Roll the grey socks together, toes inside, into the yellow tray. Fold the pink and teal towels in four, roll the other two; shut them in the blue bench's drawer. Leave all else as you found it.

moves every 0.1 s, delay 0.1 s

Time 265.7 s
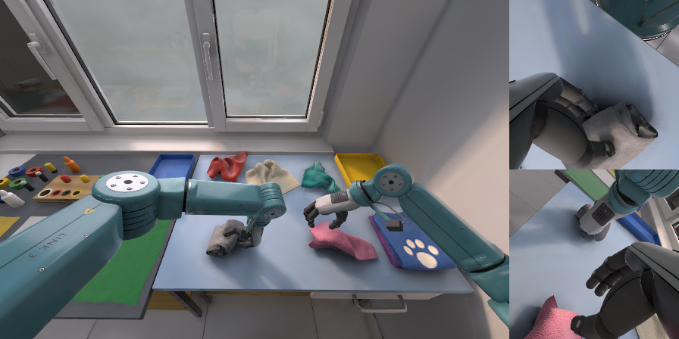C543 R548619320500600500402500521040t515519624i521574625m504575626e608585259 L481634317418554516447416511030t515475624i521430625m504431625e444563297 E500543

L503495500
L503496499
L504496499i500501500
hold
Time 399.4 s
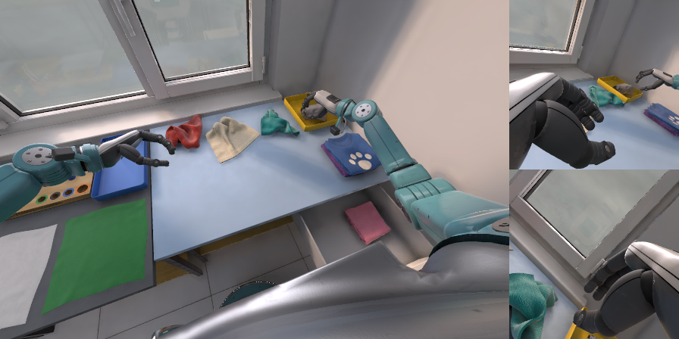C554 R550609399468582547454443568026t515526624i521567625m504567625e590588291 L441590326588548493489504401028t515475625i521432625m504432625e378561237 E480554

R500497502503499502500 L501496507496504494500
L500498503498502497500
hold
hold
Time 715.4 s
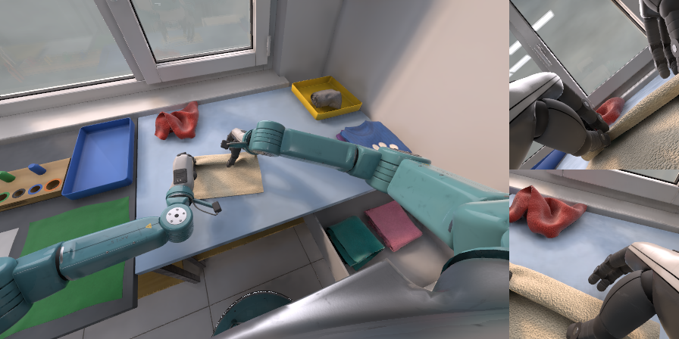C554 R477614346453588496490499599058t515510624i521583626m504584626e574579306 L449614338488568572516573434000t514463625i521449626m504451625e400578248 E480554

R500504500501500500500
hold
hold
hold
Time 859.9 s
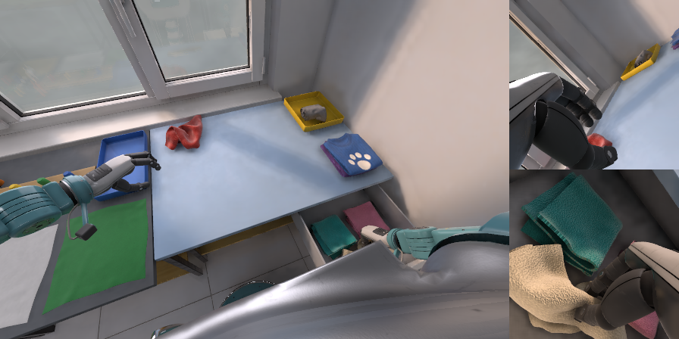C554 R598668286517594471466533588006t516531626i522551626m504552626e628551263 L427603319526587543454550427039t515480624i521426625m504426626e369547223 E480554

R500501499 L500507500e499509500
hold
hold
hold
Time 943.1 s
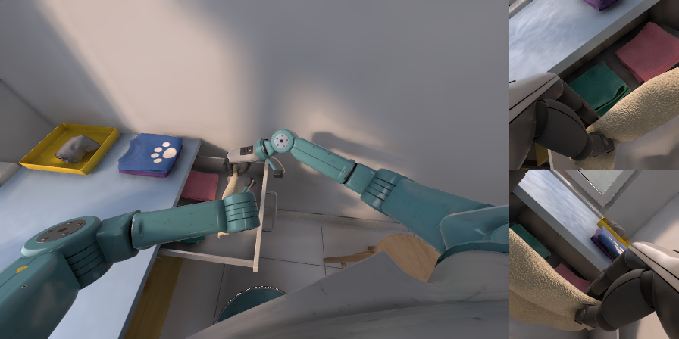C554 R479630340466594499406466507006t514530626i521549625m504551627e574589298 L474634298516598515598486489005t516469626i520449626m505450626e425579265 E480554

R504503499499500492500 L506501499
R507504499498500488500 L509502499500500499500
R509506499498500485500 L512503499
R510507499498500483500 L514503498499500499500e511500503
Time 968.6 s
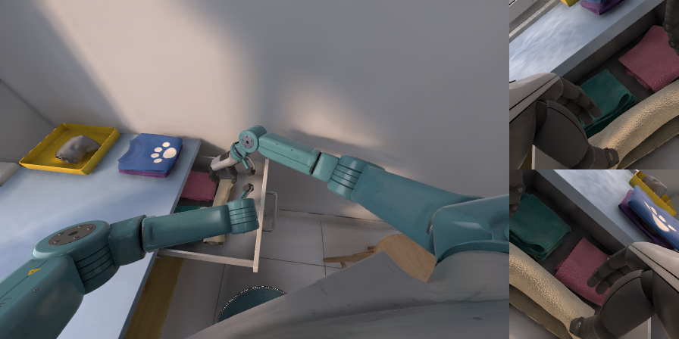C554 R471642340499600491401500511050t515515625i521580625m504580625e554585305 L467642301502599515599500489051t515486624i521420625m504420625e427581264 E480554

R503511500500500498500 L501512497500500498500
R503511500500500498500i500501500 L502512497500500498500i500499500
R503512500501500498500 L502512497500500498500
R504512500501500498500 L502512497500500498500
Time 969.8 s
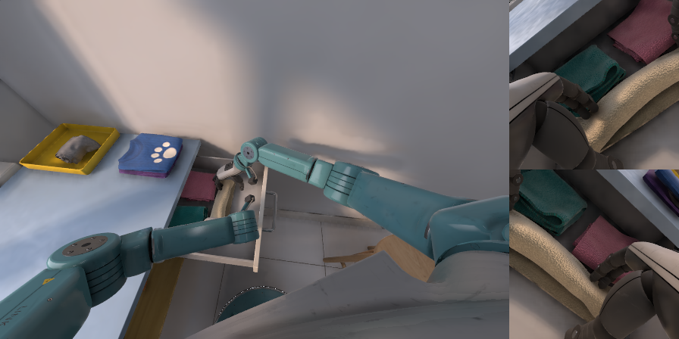C554 R476654340506600492401507511068t515505625i521588625m504589625e553587303 L471654298508599514599493489068t515495624i521412625m504411625e430586261 E480554

R508498499500500499500 L510498499
R504494500m500500501 L506495499500500499500
R500491500500500498500 L502492499
R497491501 L497490500500500499500
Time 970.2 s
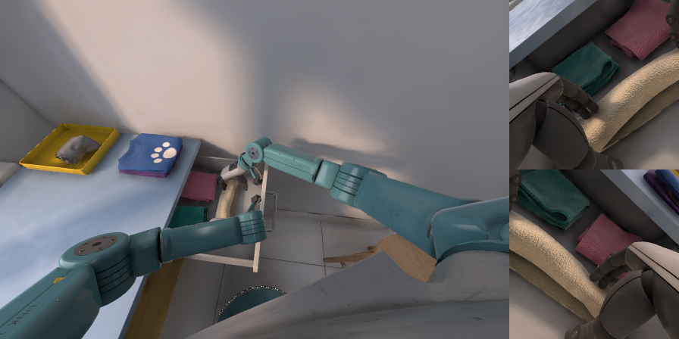C554 R479654339506599492401507511068t515505625i521588625m504589625e556587302 L475654298508599514599493489068t515495624i521412625m504411625e433586261 E480554

R493494501 L493493501500500499500
R489497501 L489497502
R489500501 L489500502
R490503501 L490502502
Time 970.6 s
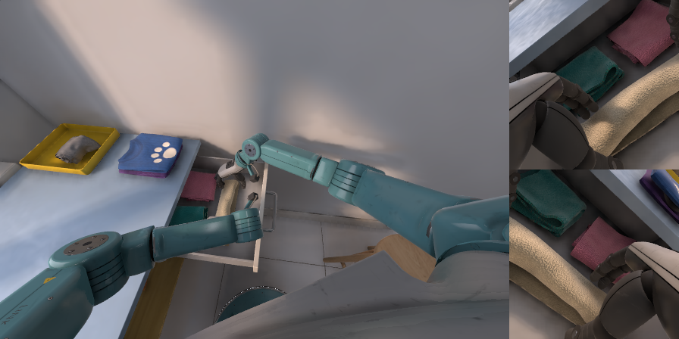C554 R477651340508599492401509511068t515505625i521588625m504589626e554586303 L473651298510599514599492489068t515495624i521412625m504411625e429585261 E480554

R494507501 L494507501
R498510500 L497510500
R501509500 L499510500
R500506500 L500507500e501500501
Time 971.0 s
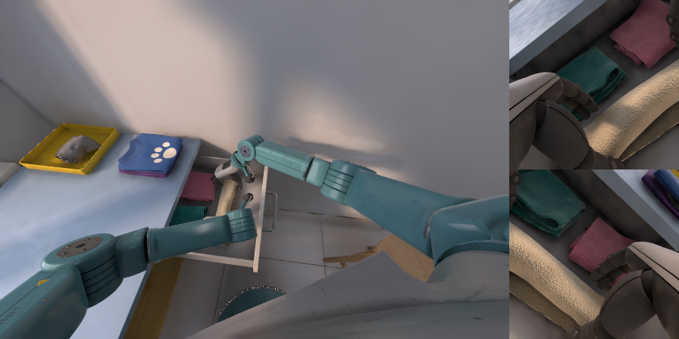C554 R474653340508599492401509511068t515505625i521588625m504589626e550586303 L470653298510599514599492489068t515495624i521412625m504411625e428586260 E480554

R499503500
R500502500 L500501500
hold
R500500500
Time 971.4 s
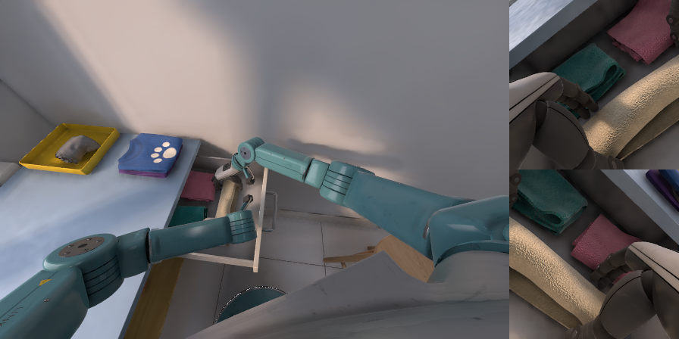C554 R474655340508599492401509511068t515505625i521588625m504589626e550587303 L470655298510599514599492489068t515495624i521412625m504411625e428586260 E480554

hold
Rt500504500i500495500m500495500 Lt500495500i500505500m500505500
hold
Rt500504500i500495500m500495499 Lt500495500i500505500m500505500
Rt500504500i500495500m500495499 L500500500500500501500t500495500i500505500m500505500
R500500500499500501500t500504500i500495500m500495500 Li500505500m500505500
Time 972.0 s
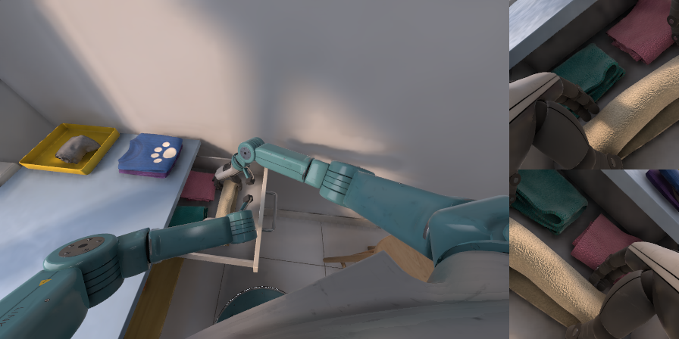C554 R474655340508599492401509511060t515509625i521584625m504584626e550587303 L470655298510599514599492489059t515490624i521416625m504416625e428586260 E480554

Rt500504500i500495500m500495500 L501501500500500501500t500496500i500505500m500505500
Rt500504500i500495500m500495500 L500501500500500501500t500496500i500505500m500505500
R499501500t500504500i500495500m500495500 L500500500500500501500t500496500i500505500m500505500
Rt500504500i500495500m500495500 L500500500500500501500t500496500i500505500m500505500
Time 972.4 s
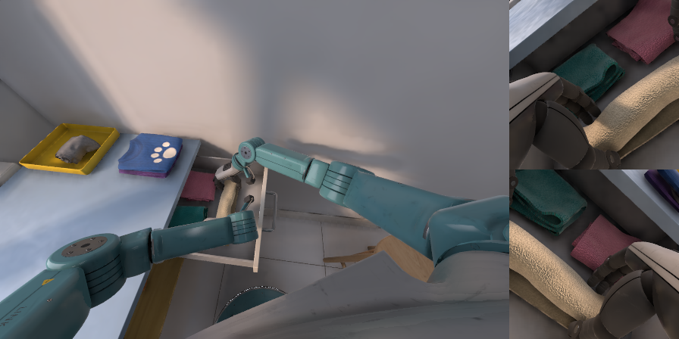C554 R474655340507599491401508511049t515513625i521578625m504578625e550587303 L470655298508599514599493489048t515486624i521422625m504422625e429586260 E480554

R500500500500500501500t500504500i500495500m500495500 L500500500500500501500t500496500i500505500m500505500
Rt500504500i500495500m500495500 L500500500500500501500t500496500i500505500m500505500
R500500500t500505500i500495500m500495500 L500500500500500501500t500496500i500505500m500505500
Rt500505500i500495500m500495500 L500501500501500501500t500496500i500505500m500505500
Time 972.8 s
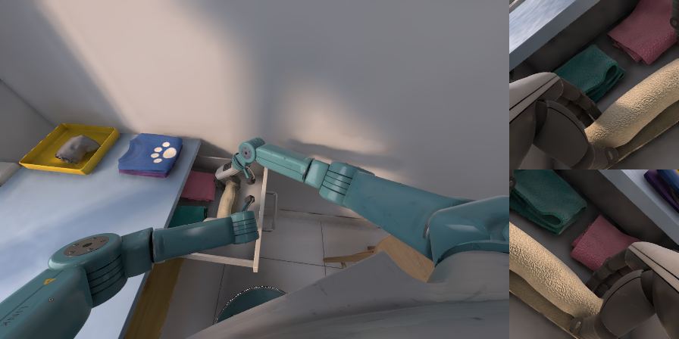C554 R474655340506599491401507511039t515518625i521571625m504572625e550587302 L470655298507599514599495489038t515481624i521429625m504428625e430586260 E480554

Rt500505500i500495500m500495500 Lt500495500i500505500m500505500
R500500500500500501500t500505500i500495500m500495500 L500500500500500501500t500495500i500505500m500505500
Rt500506500i500495500m500495500 Lt500495500i500506500m500505500
R500500500t500506500i500494500m500495500 L500500500500500501500t499495500i500506500m500506500
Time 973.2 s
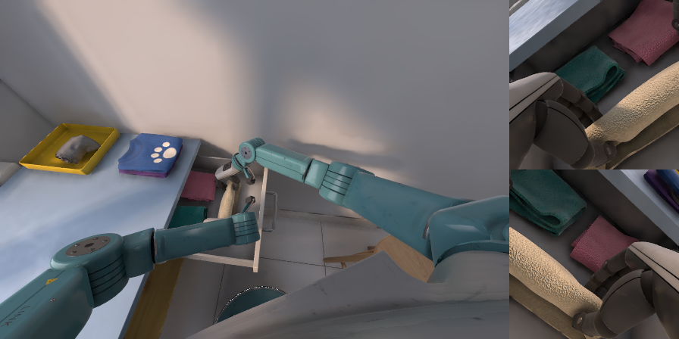C554 R473655340506599491401507511027t515523625i521566626m504566625e550587302 L470655298505599515599496489027t516476625i521435626m504434626e430586260 E480554

R499500500t500506500i500494500m500495500 L500500500500500501500t499495500i500506500m500506500
Rt500506500i500494500m500494500 Lt500495500i500506500m500506500
R499500500499500501500t500507500i500494500m500494500 L500499500t500494500i500506500m500506500
Rt499507499i500493499m500494499 L499499500t500494499i500507499m500506499
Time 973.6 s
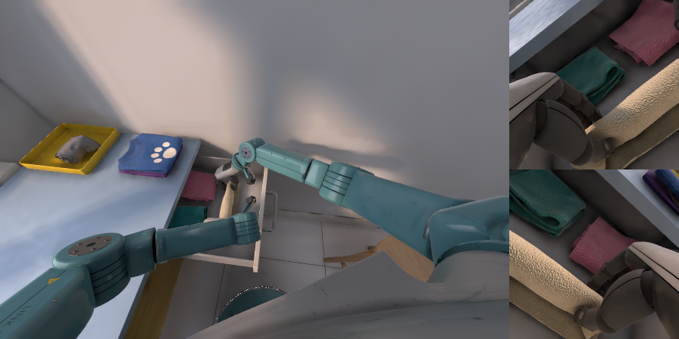C554 R473655340505599491401506511016t516529625i521559626m504560626e549587302 L470655298504599515599497489016t515472625i521441626m504441626e431586261 E480554

R500500501t499508499i500493499m500493499 L499499501t500493499i500507499m500507499
Rt499504499i500493499m500494499 L499499501500500499500t500493499i500507499m500506499
Ri500493499m500494500 Lt500498500i500507499m500506500
Ri500492498m500494499 Lt500497499m500507499
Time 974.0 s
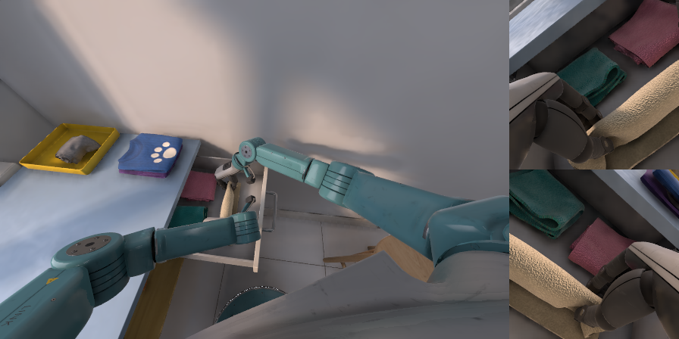C554 R473654340504599490401505511010t516530626i521555626m504555626e549587303 L469655299505599515599497489009t515470625i521446626m504446626e430586261 E480554

Rm500493499 Lt500493499i499505499m500503499
R500501500t500510498i499496499m500498499 Lt500487497i499507498m500503498
Rt500516497i499493498m500497498 Lt501482496i499509497m501504497
Rt501520495i499490496m501496497 Lt501480495i499510496m501506497
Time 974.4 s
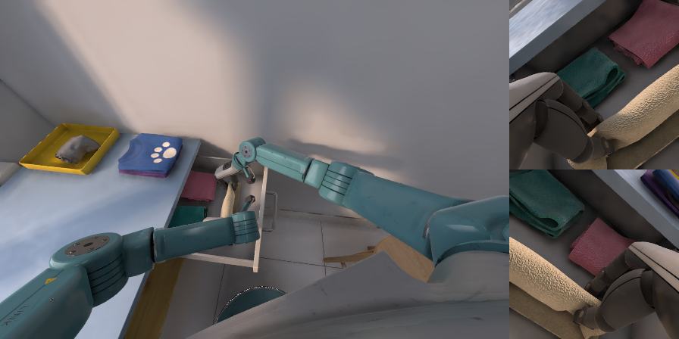C554 R473655340504599490401505511008t515528626i522551626m504551626e549587302 L469654299505599515599497489009t515472626i521449626m504448627e430586261 E480554

Rt501520494i499489496m501494497
Rt501521494
hold
R499498500500500499500i498490496 L498498500500500499500
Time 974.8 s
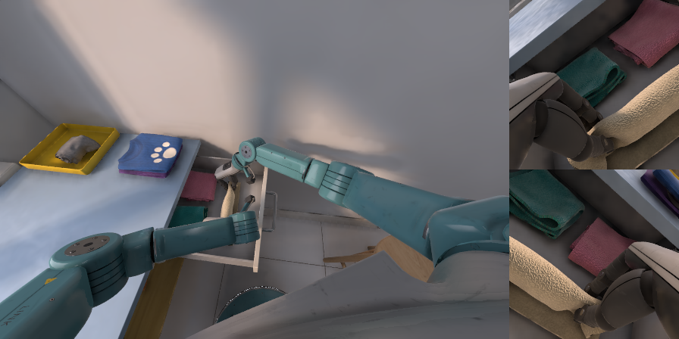C554 R473655340504599490401505511006t516529626i522550626m504551626e549587302 L469654299505599515599496489007t515470626i522448626m504448627e430586261 E480554

R497495500500500498500 L496495500500500498500
R494492500500500497500 L493492501500500497500
R492489501500500497500 L491490501499500495500
R489490501499500497500 L489491501499500496500
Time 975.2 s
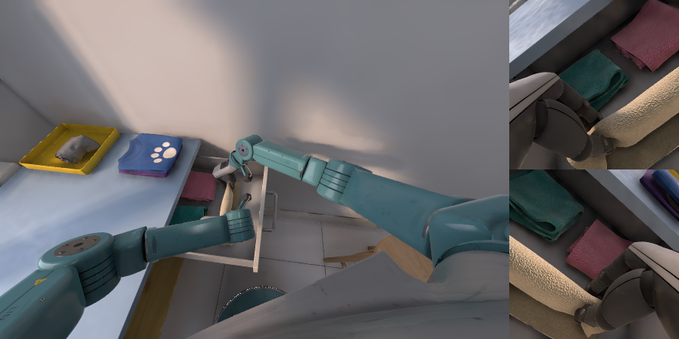C554 R471652340507599490401509511006t515530626i521551626m504551626e548586303 L467652299509599515599493489007t515470626i522448626m504448627e427585260 E480554

R487493502 L487493502
R486495502 L486495502500500499500
R486495502 L486496502e486493500
R485496502 L485496502
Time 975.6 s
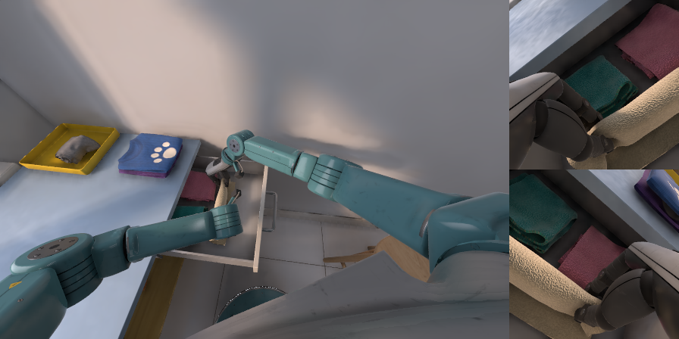C554 R466649341510599490401511511006t515530626i521551626m504551626e542583305 L462649299512598514599490489007t515470626i522448626m504448627e420583259 E480554

R485498501 L485497502
R485498501501500500500 L484498502
R486499502 L485499502
R486501502 L486501502500500501500
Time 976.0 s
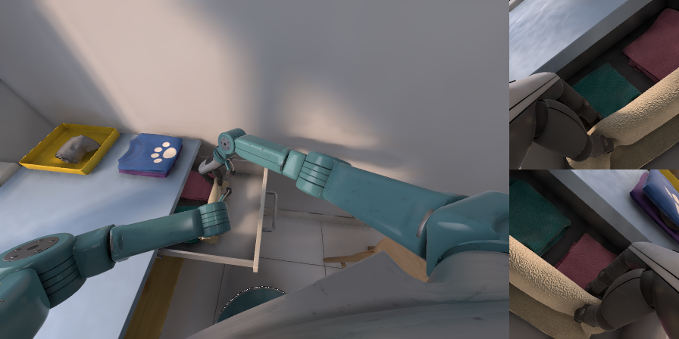C554 R460648341510599490401511511006t515530626i521551626m504551626e535581304 L455648300512598514599490489007t515470626i522448626m504448627e414581259 E480554

R486503502500500501500 L487503501
R491505501500500502500 L491505500500500502500
R497506500501500503500 L496506500500500503500
R500505500 L500505500
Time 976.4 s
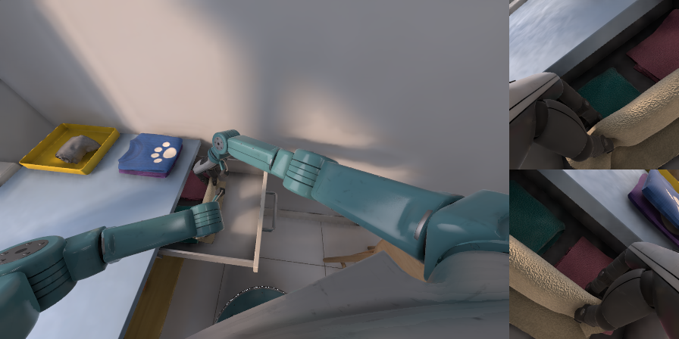C554 R455650342508599490401509511006t515530626i521551626m504551626e528578303 L451650301510599514599492489007t515470626i522448626m504448627e411581257 E480554

hold
R500501500500500501500
hold
hold
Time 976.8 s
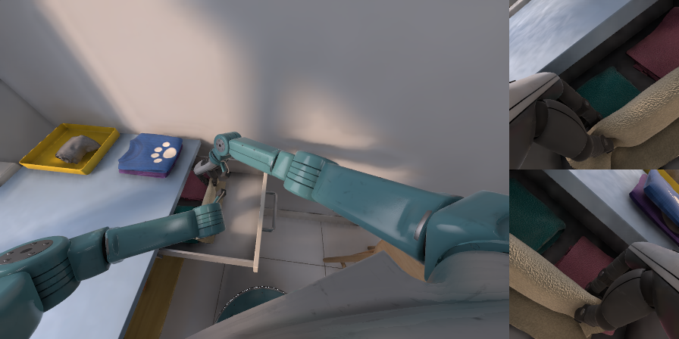C554 R455651342506599491401507511006t515530626i521551626m504552626e528579303 L451650300509599514599493489007t515470626i522448626m504448627e412581257 E480554

R500500500
hold
R501500500500500502500 L501500500501500502500
R503500500500500504500 L503500500501500505500
R505500499501500508500 L506500499501500508500
R506500499501500511500 L508500499501500510500i498511496
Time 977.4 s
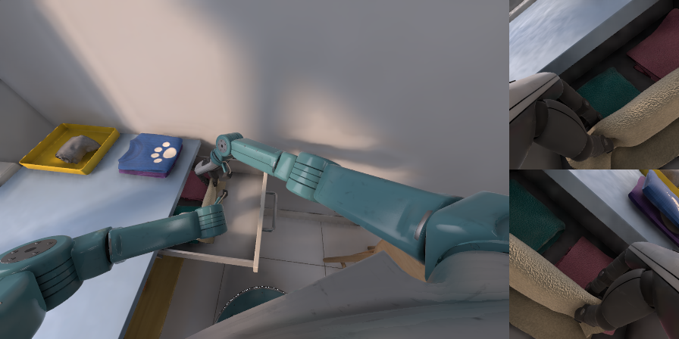C554 R456651342504599491401505511006t515530626i521551626m504552626e530580303 L451650300507599515599495489007t515469626i522448626m504448627e414582258 E480554

R508501499501500512500m500493497 L508501499501500511500
R509501499501500512500 L509501499501500511500t501482495e524502508
R510501499502500513500 L509501499501500510500i500512496
R510501499502500513500 L509501499501500510500
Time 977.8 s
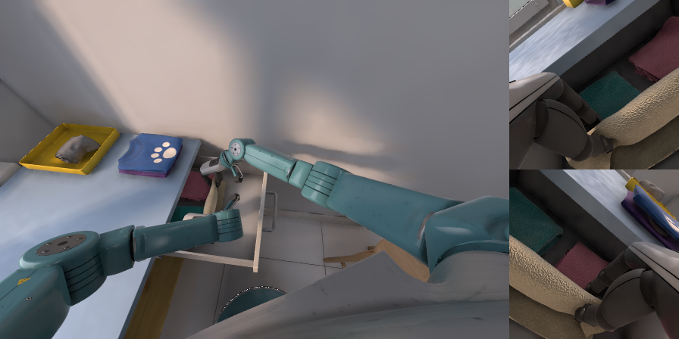C554 R458651342487599492401488511006t515531626i521551626m504552627e540587301 L454651300490598516599511489006t515469626i520448626m504447627e423583261 E480554

R510502499501500512500 L509503498501500509500e523501505
R510503499501500511500 L509503499501500507500e521496508
R510504499501500510500 L509502500501500505500m500508496e518495507
R509504499501500508500 L508502499501500503500e515498504
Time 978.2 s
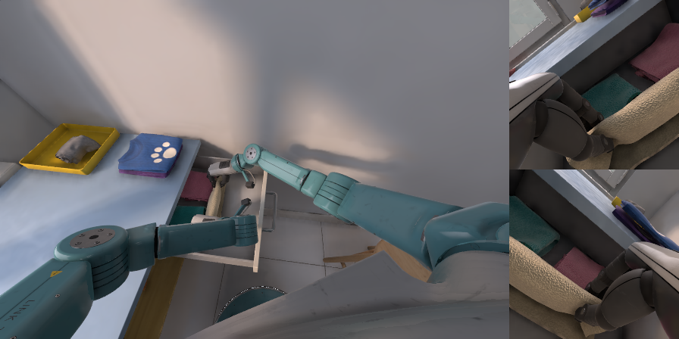C554 R462651341470595495405470511006t515531626i521552626m504552627e548592296 L457652300478596518596524489006t516469626i523449626m504447627e432583264 E480554

R508504499500500506500 L507503499500500502500e512502500
R507505499500500504500 L506505499t501481494e510505497
R506505499 L506505500e507506496
R504504499 L504504499
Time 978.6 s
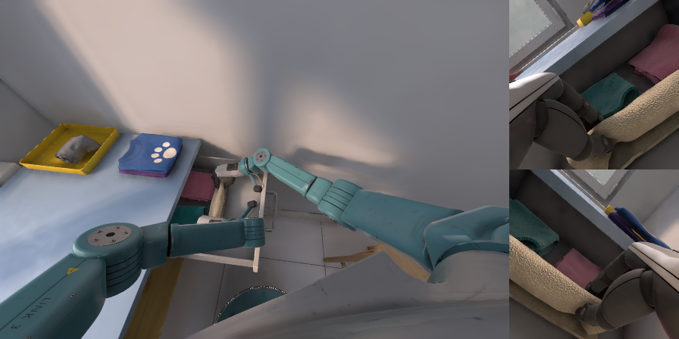C554 R464653341461592495408462511006t515531626i521552626m504552627e550595294 L460653300475595518596527489006t516469626i523449626m503448627e438584264 E480554

hold
hold
R501502500500500497500 L501501500500500499500
R501502500500500495500t501513496i499494498m500498498 L501501500500500497500t500487496i498506498m501503498e496504496
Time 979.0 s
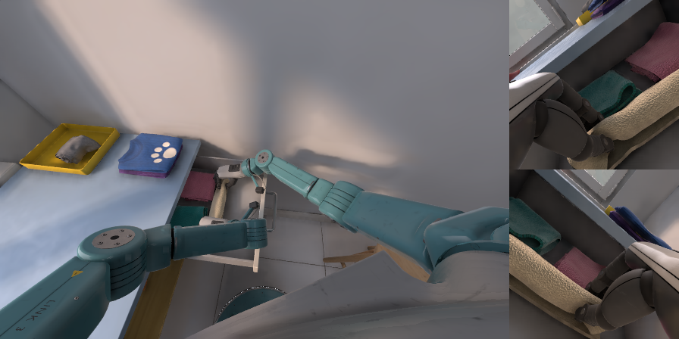C554 R466654341460592496409461510006t515531626i521552626m504552627e550595293 L461654299475595518596527489006t516469626i523449626m503448627e439585263 E480554

R500501500499500494500t500501498i500511501m500511499 L501501500500500496500t500499498i499489501m501490499e494506494
R501501500499500494500t500491499i500519500m500519499e502495508 L501502499500500496500t499509499i500481501m501483500e494506495
R501502500499500494500t500488499i500522499 L502501500499500496500t500511499i499479500m500480499e496504496
R501501501499500494500t500488499i500518496m501516499 L502501500499500497500t500512500i499481497m500485499e496504495
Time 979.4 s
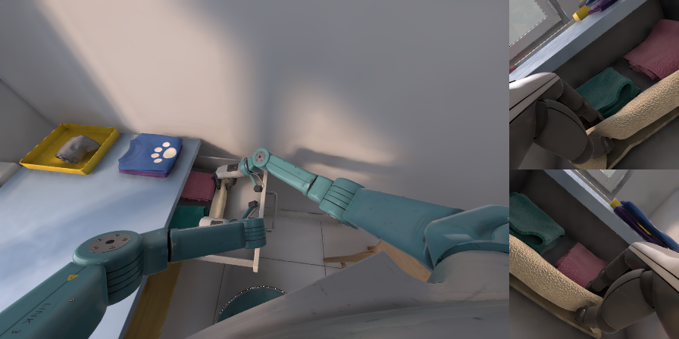C554 R466654341468595495406469511016t515529625i521560628m504562626e551593295 L462654299480596518597523489016t515471624i522440628m504439626e437586262 E480554

R500499500499500494500t500494500i500510498m500507500 L502500500500500497500t500506500i499491498m500493499e496504495
R501499500500500494500t500499500i500502500m500503500 L502500499500500496500t500502500i500498499e495504495
R501499500500500495500 L502500500500500496500
R502500500499500494500m500499500 L502501500500500496500t500499500m500501500
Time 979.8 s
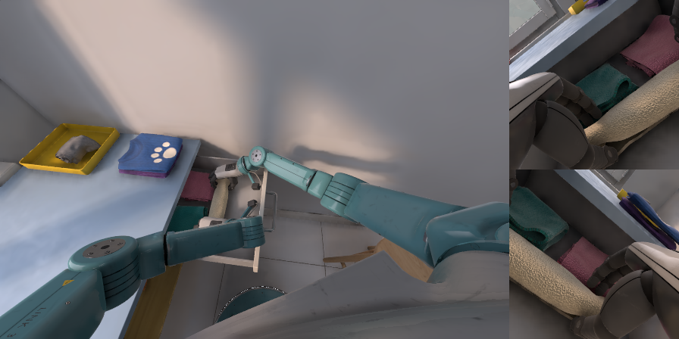C554 R467655341476597494403477511042t515518624i521576625m504575625e551592297 L463654299485597517598517489042t515482624i521424625m504425625e435588259 E480554

R503500500499500494500i500499500 L503500500499500496500
R503500500499500494500 L503500499499500496500
R503500499499500494500 L503499499500500496500
R503499499500500494500 L502499500500500496500
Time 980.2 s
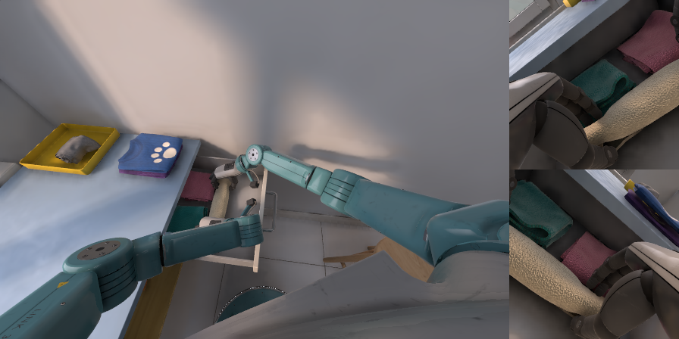C554 R469655341485599493402485511040t515519624i521575625m504575625e551590299 L465655299490598516599512489040t515481624i521425625m504426625e433588259 E480554

R503499500500500494500 L502499500500500496500
R504499500499500495500 L503500500500500497500
R502499499499500497500 L502500500499500498500
hold
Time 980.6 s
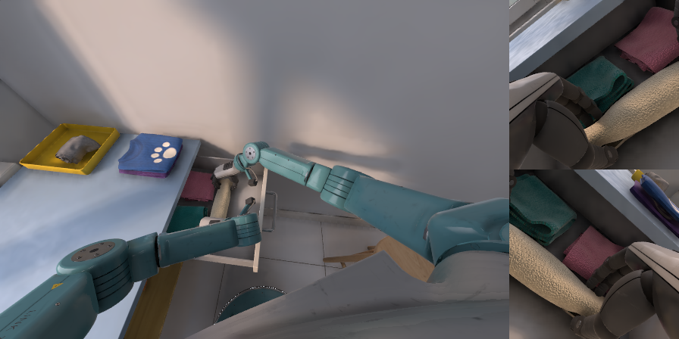C554 R470654341493599492401494512040t515519624i521575625m504574625e551589301 L466654299496599516599506489040t515481624i521425625m504426625e432588258 E480554

hold
hold
R500497500 L500497500
R500494500500499499500 L500494500
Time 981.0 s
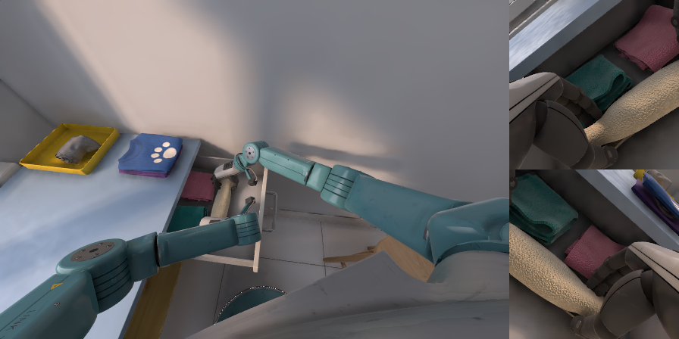C554 R470654340494599492401495512040t515519624i521575625m504574625e551588301 L466654299496599515599505489040t515481624i521425625m504426625e432588259 E480554

R500491500 L500490500500500499500
R500488500500500499500 L500488500500500498500
R500486500500500498500 L500487500
R500486500 L500486500500500499500
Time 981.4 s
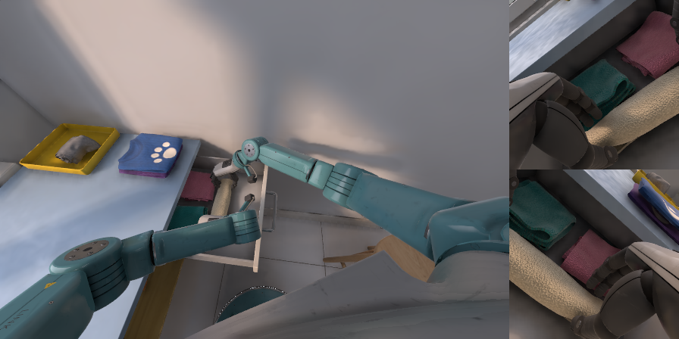C554 R471650340495600492401496511040t515519624i521575625m504574625e552588302 L466650299498599515599504489040t515481624i521425625m504426625e430587259 E480554

R500486500499500499500 L500486500500500498500e493490509
R500487500499500499500 L500487500e493484513
R500486500500500498500 L500487500500500499500e494483513
R500487500 L500487500499500499500e495485511
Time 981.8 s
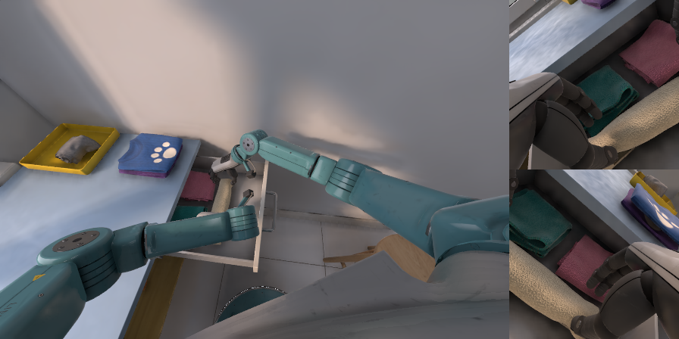C554 R471644340498600491401498511040t515519624i521575625m504574625e553586304 L466644299500599516599502489040t515481624i521425625m504426625e427584262 E480554

R500489500500500499500 L500489500499500499500e496489508
R500492500499500499500 L500492500e497492505
hold
R500499500
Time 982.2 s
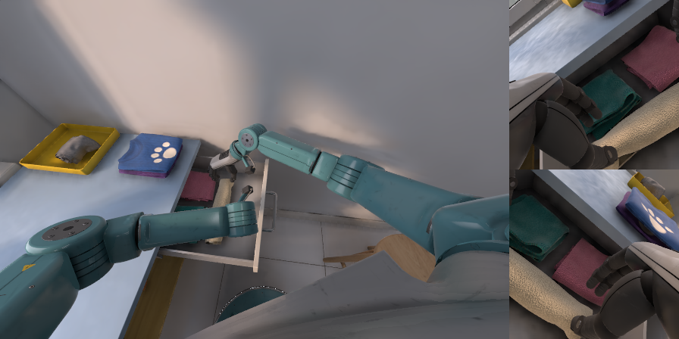C554 R471640340499600491401500511040t515519624i521575625m504574625e554584305 L466640299501599515599501489040t515481624i521425625m504426625e425579266 E480554

L500500500
hold
hold
R501491499501503501500t500505500i500495500m500495500 L499491500500502500500t500495500i500505500m500505500e496489507
R503481499501506503500 L498482500501505502500e494477514
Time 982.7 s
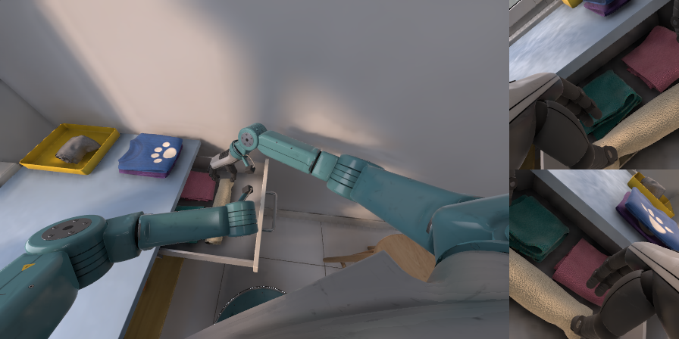C554 R471640340499600491401500511040t515519624i521575625m504574625e554584305 L466640299501599515599501489040t515481624i521425625m504426625e425578266 E480554

R506469499501509505500t500501500i500499500m500499500 L496471499501508503500t500495500i500505500m500505500e493465519
R507462498501511506500t500504499i500497499m500498499 L494464498500511504500m500501500e492458521
R508459498502513506500t500501500i500499500m500499500 L491460499500512505500t500493499i500505499m500502500e490456518
R510463498502514506500t500503500i500498500m500498500 L489462499501513506500t500499500i500501500m500501500e489458513
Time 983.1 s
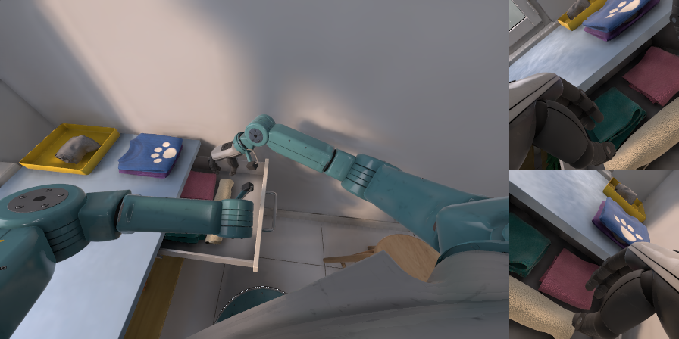C554 R473626340491599494404493525031t515524624i521570625m504570625e562584305 L464626298499599516597505476029t515475624i521431625m504431625e422565273 E480554

R512470498502515506500t500506499i500496500m500498500 L486468500501514505500e485464506
R513477498503515505500t500499500i500500501m501500500 L482475500500515505500
R513481498503515505500t500498500i500501500m500501500 L479479501500516504500i500499500
R513482498504515505500t500497501i500502500m500501500 L479480502500516504500t500501500
